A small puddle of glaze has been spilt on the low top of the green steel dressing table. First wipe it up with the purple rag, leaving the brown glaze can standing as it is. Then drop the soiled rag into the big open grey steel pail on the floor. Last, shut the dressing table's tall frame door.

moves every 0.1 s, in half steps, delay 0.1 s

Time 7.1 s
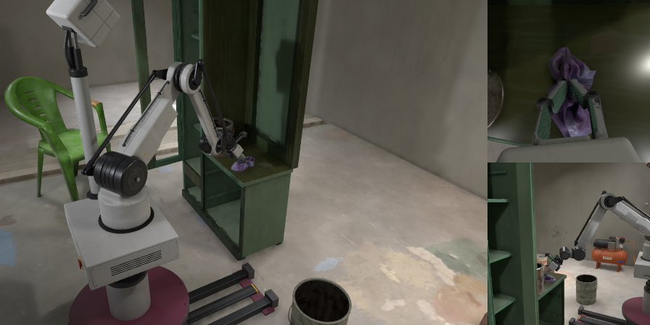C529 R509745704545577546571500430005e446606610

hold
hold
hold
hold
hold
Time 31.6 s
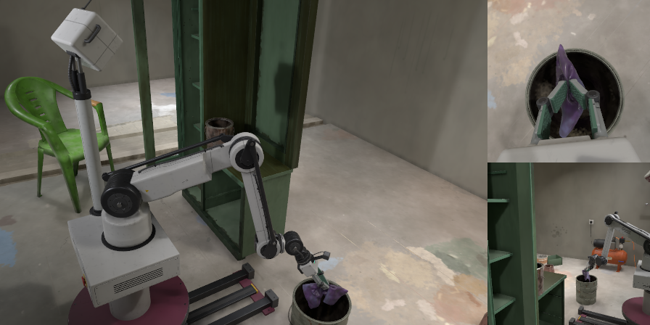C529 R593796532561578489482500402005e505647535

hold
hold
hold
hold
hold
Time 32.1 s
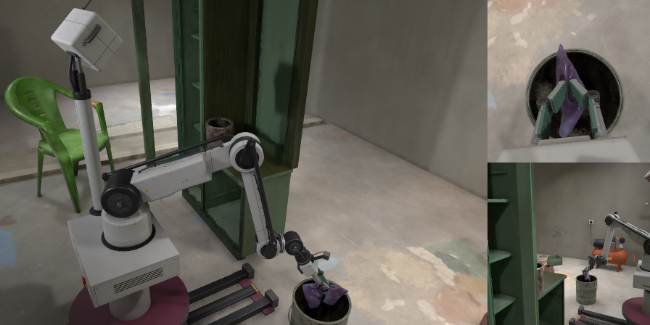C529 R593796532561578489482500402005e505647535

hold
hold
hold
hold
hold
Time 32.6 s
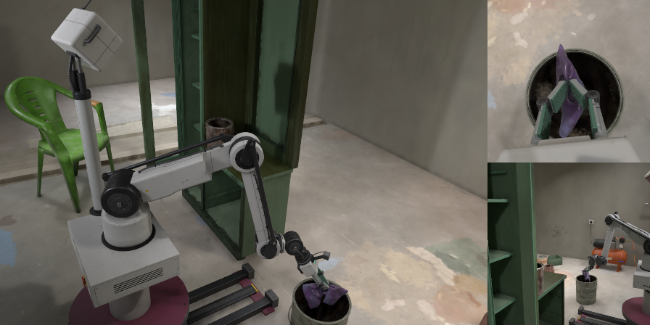C529 R593796532561578489482500402005e505647535

hold
hold
hold
hold
hold
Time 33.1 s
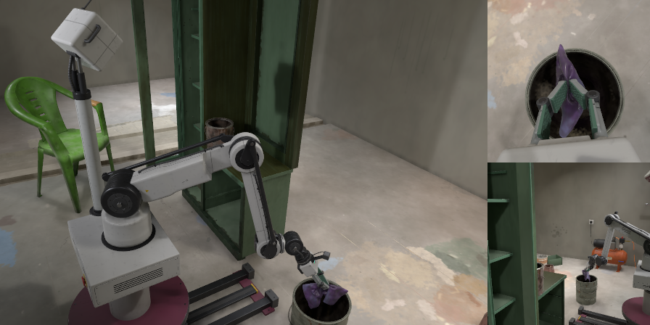C529 R593796532561578489482500402005e505647535

hold
hold
hold
hold
hold
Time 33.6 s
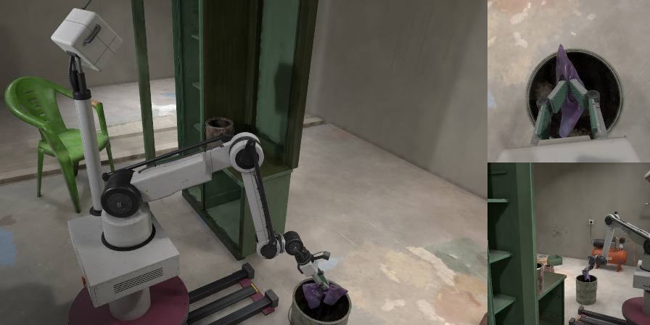C529 R593796532561578489482500402005e505647535

hold
hold
hold
R500500500500500500540
R500500500500500500540
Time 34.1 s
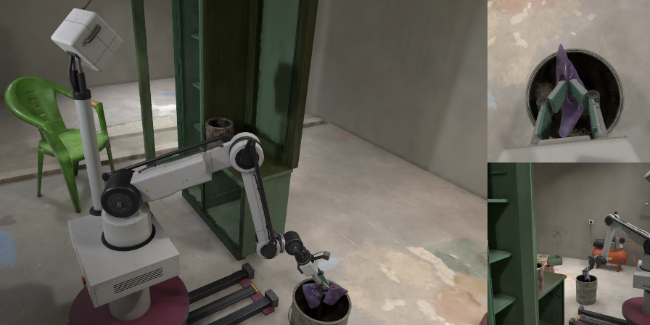C529 R593796532561578489482500402005e505647535

R500500500500500500540
R500500500500500500540
R500500500500500500540
R500500500500500500539
hold
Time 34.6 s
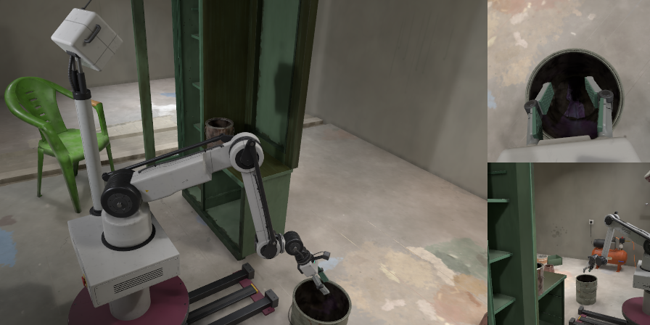C529 R593796532561578489482500402064e505647535

hold
R498496503
R488476512503504499500
R477450523507510497500
R465420540512516496500
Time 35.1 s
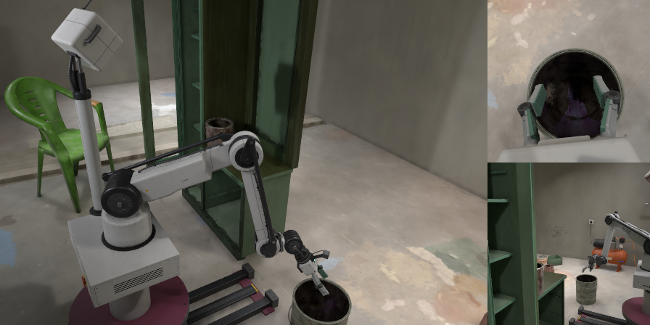C529 R592794533561578488480501402082e505646535

R456402555515518495500
R451396571516516493500
R451400582516516493500
R453404591516514493500
R453408595516512493500
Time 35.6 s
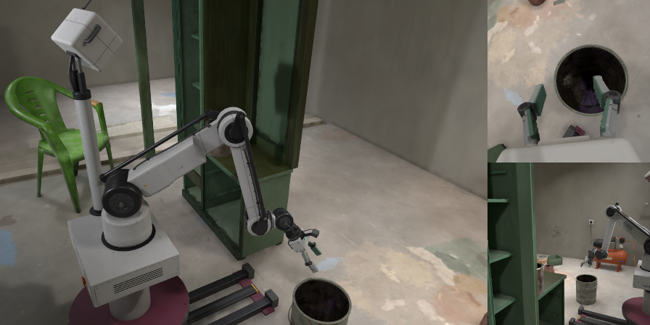C529 R583773546563577489469512406082e495628543

R452412600516510493500
R453414602516508493497
R454416605516508493497
R453418607516506493492
R452420609516504493500
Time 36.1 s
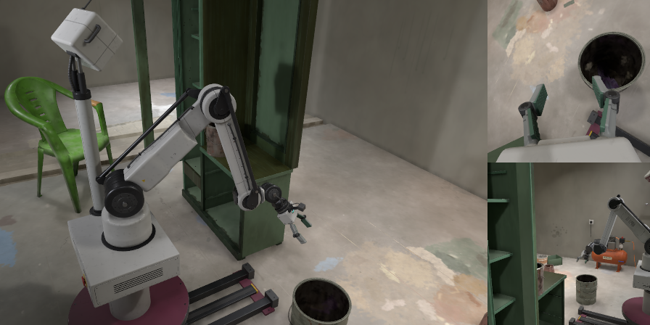C529 R573754568566575493463525411077e479611553

R452422609516504493493
R452424609515502495500
R453424610516502496491
R451424610516502496500
R451426610516500496491
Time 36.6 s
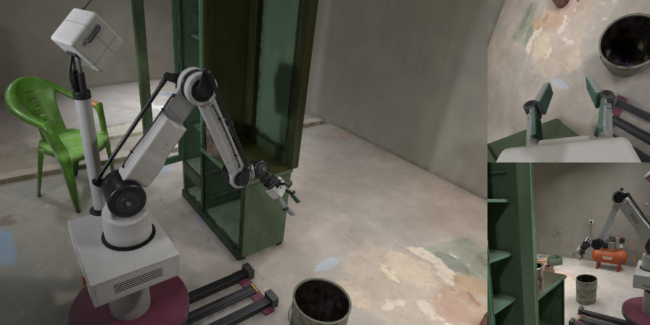C529 R562736594569572500461537416058e459597560

R450428612516500496500
R450428612516498496492
R449428614516498496500
R447430613516498496492
R445432612514498497500
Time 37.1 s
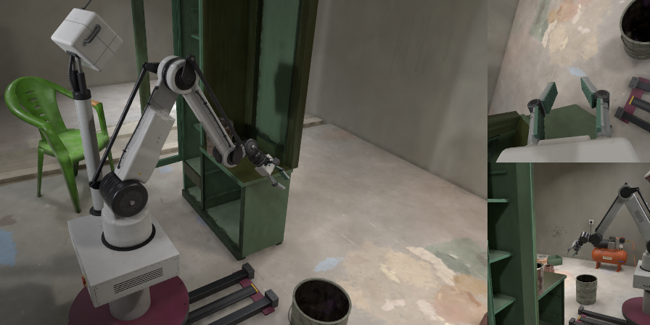C529 R552721616571570508462547420042e447590562

R443432611514496497491
R442432612515496498500
R442432612515496498491
R441434611514496499500
R439434610514494499492
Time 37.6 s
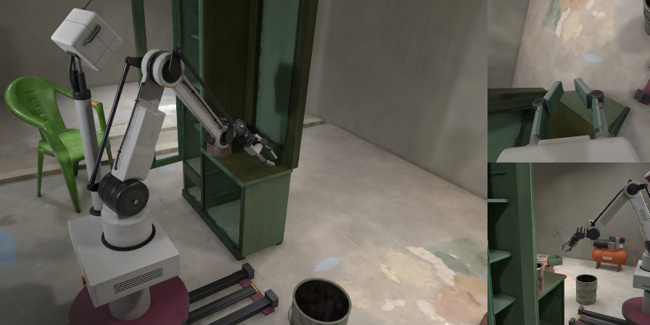C529 R539707640572568516465555425022e434586563

R437436609514494499500
R433436609514492499493
R431438608513492501500
R428438606512492500492
R424440604512492500500
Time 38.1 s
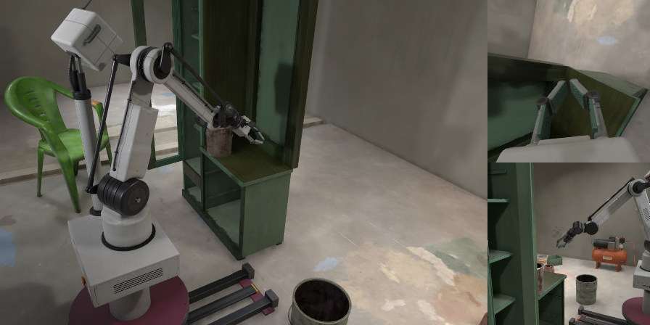C529 R525693664571566526468562429005e425583563

R420442603512492500500
R413444599512492500500
R410448593511490502500
R412454580511490502500
R425462563508492502500
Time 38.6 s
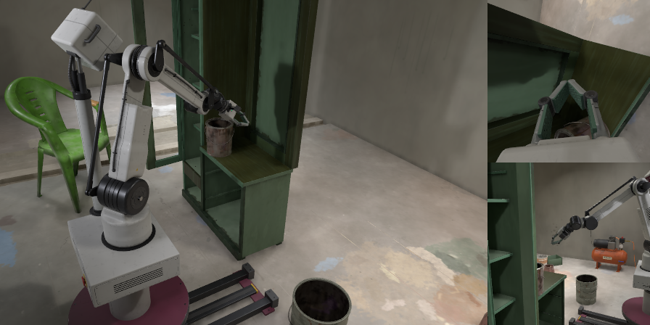C529 R507681685569564535471568432000e419582564

R451476539506494501500
R477490519
R494498506
hold
hold
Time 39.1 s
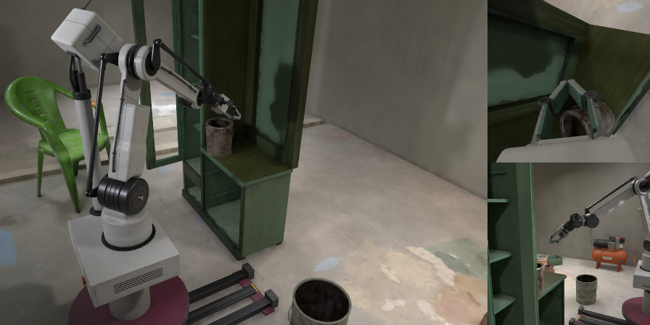C529 R499677692567563539473570433000e416582564

B500500501
B500500508
B500500520
B500500535
B500500547
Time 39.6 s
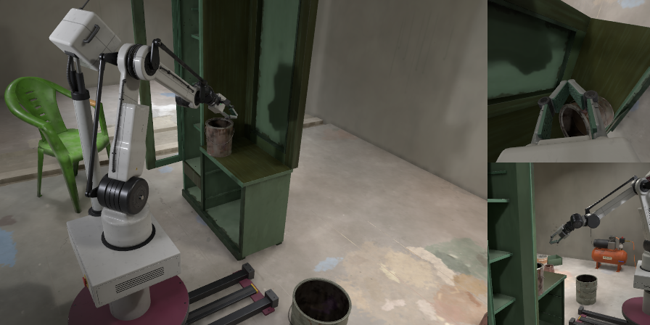C529 R493677696565563542475570433000e415582565

B500500558
B500500567
B500500573
B500500576
B500500576
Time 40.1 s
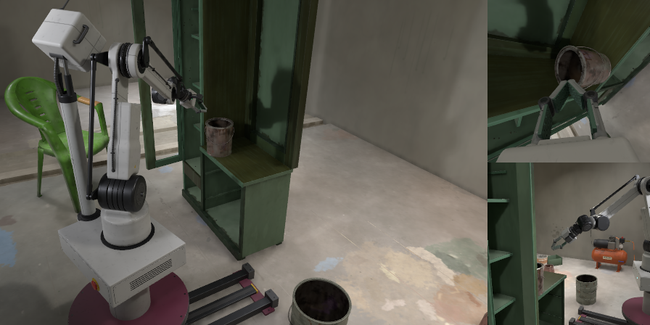C529 R450677714554563555492570429000e405582568

B500500574
B500500569
B500500562
B500500553
B500500541
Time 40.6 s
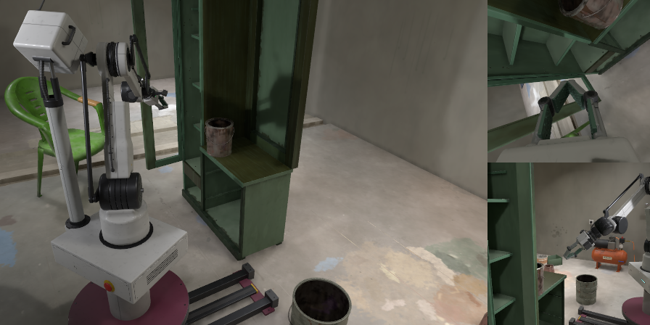C529 R400677722539563567510569429000e393582569

B500500527
B500500513
hold
hold
hold
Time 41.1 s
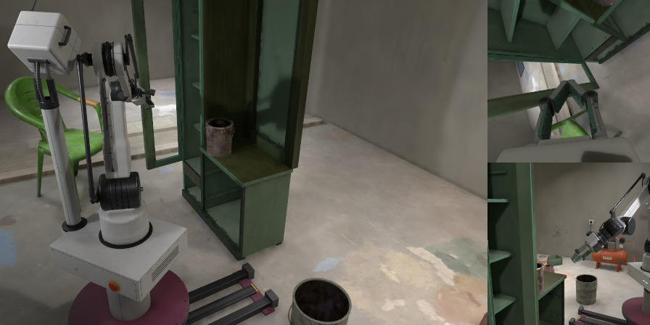C529 R387677722534563570515570430000e389582569

hold
R474500524506504506500
R446500547512508512500
R419500573515514518500
R408500585517516519500
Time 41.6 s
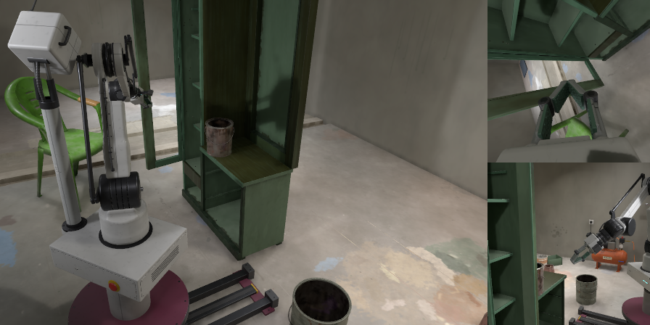C529 R382677727533562571510573432000e388583572

R402498593517516522500
R400500597518514520500
R404498599518512520500
R405500601517510519500
R410498605515510518500
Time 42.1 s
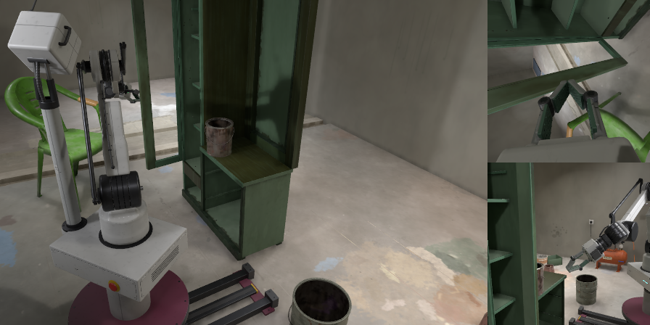C529 R361676747533558575491581442000e379592588

R415500608515510518500
R425500614514512515500
R439500617512512514500
R461500624512510512500
R486500622510508511500
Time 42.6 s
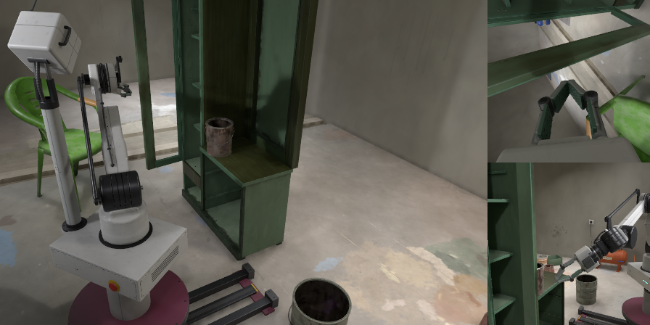C529 R345676771533555577476584451000e369609606

R511500614508506507500
R529500599
R546500572
R557500541
R560498496500502500500
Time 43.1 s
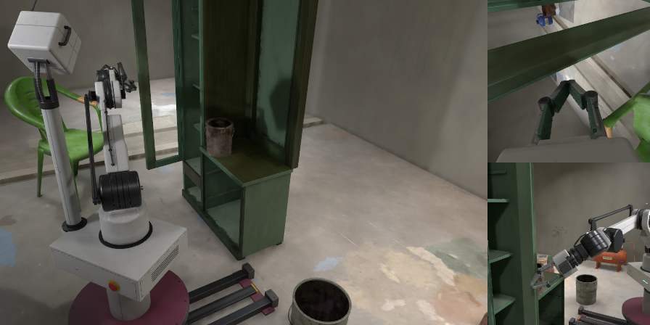C529 R348676792534553578471584455000e367631622

R561498460499504502500
R565500434496508502500
R571500424493508503500
R576502424493510503500
R578500428493510503500
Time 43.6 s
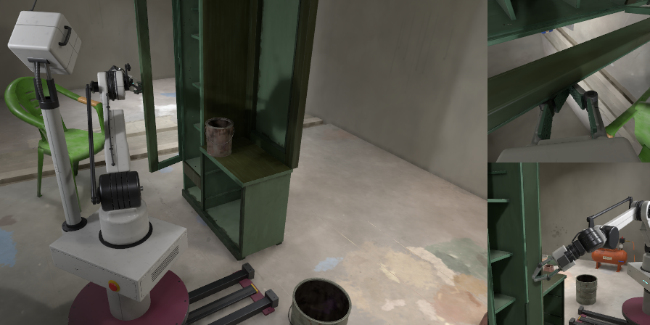C529 R362676783536555575468583454000e373619616

R586500435493510503500
R590500439491510504500
R594500444491512504500
R595502450492512505500
R596502460493512503500
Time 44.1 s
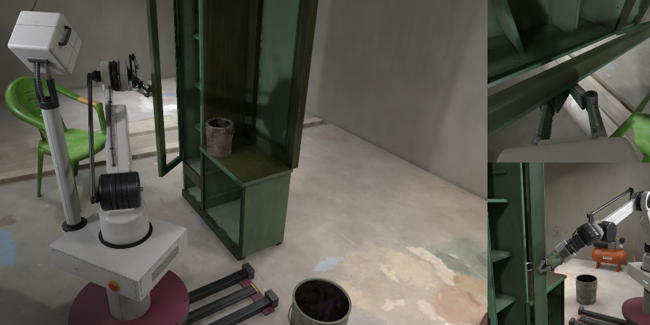C529 R381676769540560570463580453000e380606606

R601502467492512505500
R602502477492512505500
R601500486492512505500
R592500494493510503500
R579500500495508501500
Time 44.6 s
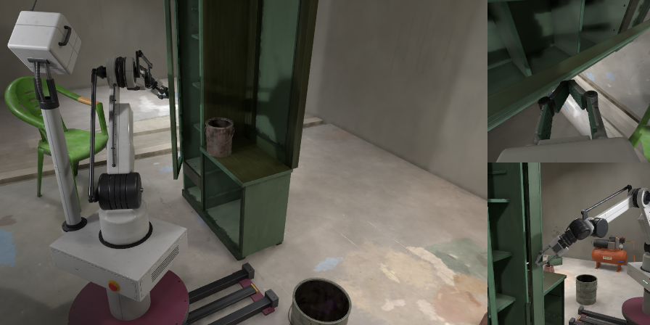C529 R402677763543564563456576453000e388601602

R571500505496508502500
R567500509496508502500
R567500512496508502500
R563500515496506502500
R558500516496506502500
